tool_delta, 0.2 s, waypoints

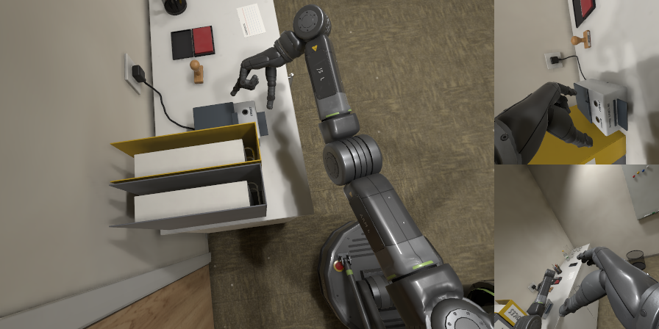R 569 359 237, -95 32 9, 1 -23 97, 96, tips 15 -12 123, 21 106 124, 4 106 125, -13 107 122, -28 104 102. L -29 654 349, -26 63 -73, 91 -11 -41, 65, tips 15 6 124, 22 -104 125, 6 -43 74, -10 -40 66, -21 -39 59. Camera 801, -6 97 25, 100 6 0

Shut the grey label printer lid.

R500499499500500500500 L504531465500500500497t500500500i493505501m500500500r500500500l499500500
